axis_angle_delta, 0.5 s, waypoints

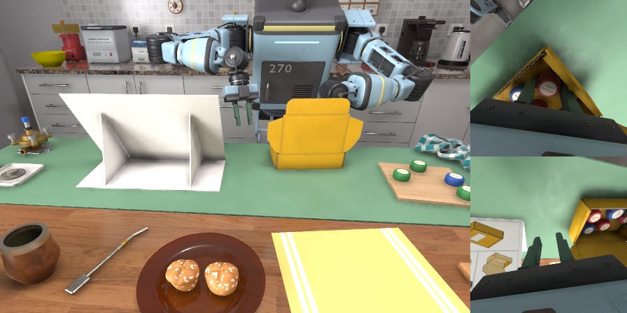R 459 -192 126, 36 14 -92, -35 94 1, 30. L 460 83 21, 4 -3 -100, 76 65 1, 44. Base. Camera 1360 -161 442, -89 -6 -44, -7 100 0

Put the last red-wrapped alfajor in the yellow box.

right position: 0.0 0.0 0.0
left position: 0.0 0.0 0.7; rotation: 0.27 0.95 -0.14 0.1; gripper: 5.4
base: 0.0 0.0 0.0
